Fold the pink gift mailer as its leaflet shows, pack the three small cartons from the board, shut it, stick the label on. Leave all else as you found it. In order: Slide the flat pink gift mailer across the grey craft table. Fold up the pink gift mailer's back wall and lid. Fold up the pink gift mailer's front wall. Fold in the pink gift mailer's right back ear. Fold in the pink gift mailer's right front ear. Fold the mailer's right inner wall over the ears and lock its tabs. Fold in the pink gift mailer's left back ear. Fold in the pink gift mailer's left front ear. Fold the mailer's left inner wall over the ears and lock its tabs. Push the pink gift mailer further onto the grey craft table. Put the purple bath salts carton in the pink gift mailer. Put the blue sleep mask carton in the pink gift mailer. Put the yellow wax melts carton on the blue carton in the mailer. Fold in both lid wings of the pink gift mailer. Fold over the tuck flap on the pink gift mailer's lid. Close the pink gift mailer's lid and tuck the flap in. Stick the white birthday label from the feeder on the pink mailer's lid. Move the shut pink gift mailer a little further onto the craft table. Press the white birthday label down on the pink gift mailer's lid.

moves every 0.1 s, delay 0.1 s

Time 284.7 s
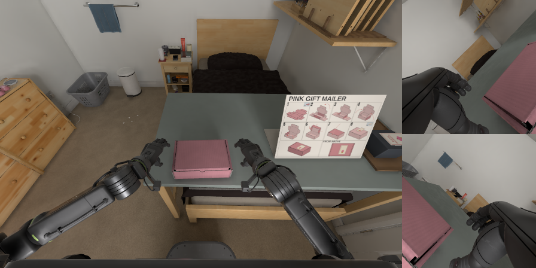C550 R537622328488588545477453585058t512504604i518575605m503575605r489575603l477576591e591617232 L464622328513589544475546415062t512498605i517423606m503423606r489423603l477423591e389600247 E500550

hold
hold
hold
B500499499
B501493492
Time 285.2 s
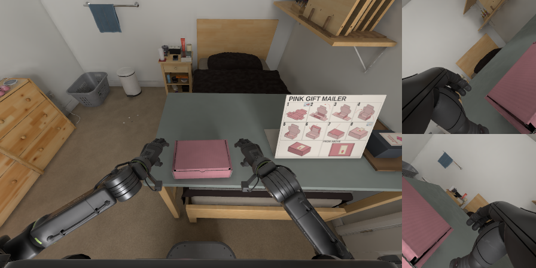C550 R537622328488588545477453585058t512504604i518575605m503575605r489575603l477576591e591617232 L464622328512588545477547415062t512498605i517423606m503424606r489423603l477423591e391602246 E500550

B502483479
B503471465
B504460453
B505451442
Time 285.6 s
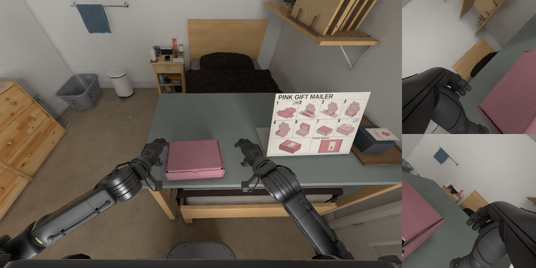C550 R538621328489588545477453585058t512504604i518575605m503575605r489575603l477576591e594617232 L465622329513588545477547415062t512498605i517423606m503424606r489423603l477423591e393602246 E500550

B505444434
B505440428
B505438426
B505438426
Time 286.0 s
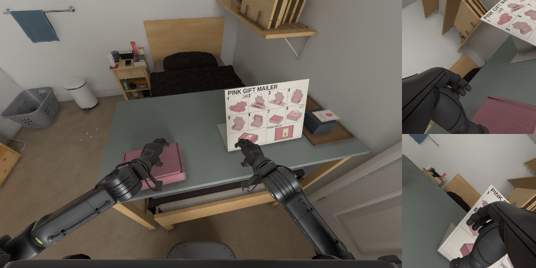C550 R537622328488588545477453585058t512504604i518575605m503575605r489575603l477576591e592617231 L464622328512588545477547415062t512498605i517423606m503424606r489423603l477423591e391602245 E500550

B504441429
B504446434
B504453443
B504461454
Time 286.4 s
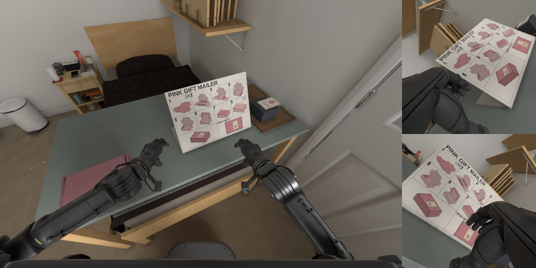C550 R537622328488588545477453585058t512504604i518575605m503575605r489575603l477576591e590617231 L463621328512589545477546415062t512498605i517423606m503423606r489423603l477423591e390601245 E500550

B503471466
B502483479
B502493491
B505495491
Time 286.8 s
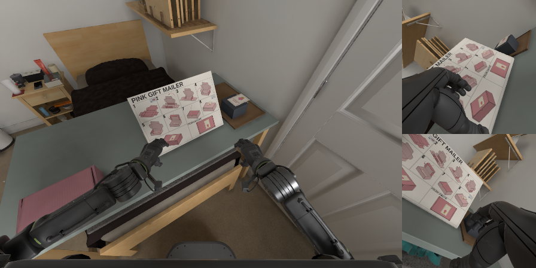C550 R536622328488588545477453585058t512504604i518575605m503575605r489575603l477576591e589617231 L463621328512589545477547415062t512498605i517423606m503423606r489423603l477423591e389601245 E500550

B511488479
B519478464
B525470452
B530463442
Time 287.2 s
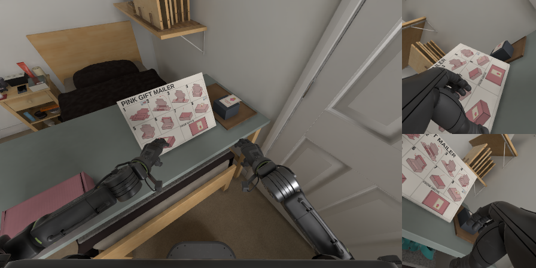C550 R538621329489588546477453585058t512504604i518575605m503575605r489575603l477576591e594617233 L465622329513588545477547415062t512498605i517423606m503424606r489423603l477423591e393602248 E500550

B534458434
B536454428
B537453426
B537453426
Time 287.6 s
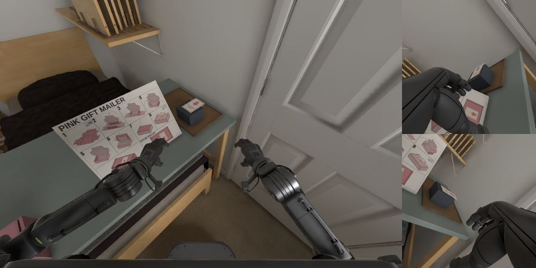C550 R537622328488589545477453585058t512504604i518575605m503575605r489575603l477576591e592617232 L464622328512588545477547415062t512498605i517423606m503423606r489423603l477423591e391602246 E500550

B536455428
B533458433
B529463442
L499499497 B525470452
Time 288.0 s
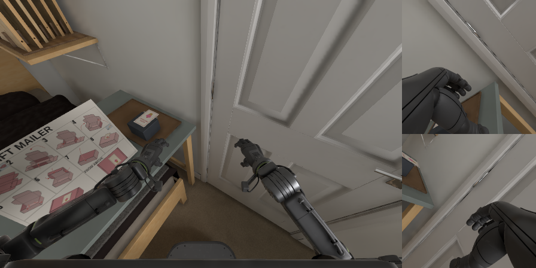C550 R537622328488589545477453586058t512504604i518575605m503575605r489575603l477576591e591617231 L464622328512589545477546415062t512498605i517423606m503423606r489423603l477423591e390601245 E500550

B519478464
B512486477
hold
hold
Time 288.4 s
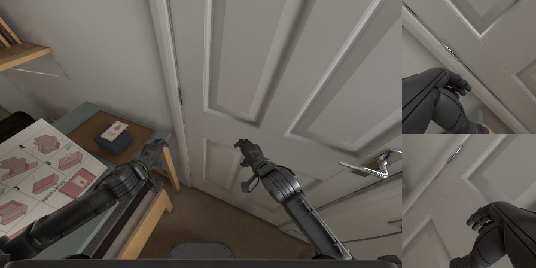C550 R536622328488588545477453585058t512504604i518575605m503575605r489575603l477576591e590617230 L463622328512589545477546415062t512498605i517423606m503423606r489423603l477423591e389601245 E500550

hold
hold
hold
hold
